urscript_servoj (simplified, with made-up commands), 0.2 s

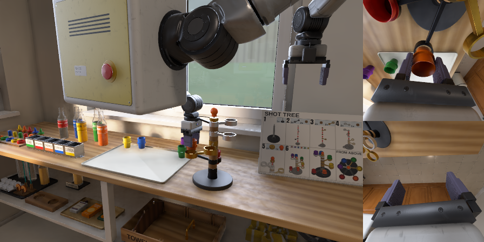R joints -21 125 15 124 114 -65 20, 398 -364 1238, 0 0 -100, 34 -94 0, 94. L joints 81 23 -117 105 73 -64 -1, 427 66 947, 0 0 -100, -100 -2 0, 46. Torso joints 563. Base. Camera -432 -508 1294, 78 58 -23, 59 -81 0
right: servoj([-0.3740, 2.1887, 0.2675, 2.1620, 1.9828, -1.1316, 0.3508])
right: rq_move(0)
left: servoj([1.4175, 0.3949, -2.0370, 1.8326, 1.2762, -1.1145, -0.0119])
left: rq_move(132)
set_torso([0.563])
set_base([0.000, 0.000, 0.0000])

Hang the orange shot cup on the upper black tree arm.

left: servoj([1.3843, 0.3849, -2.0466, 1.7989, 1.2504, -1.0969, -0.0179])
left: rq_move(136)
set_base([0.000, 0.000, 0.0002])
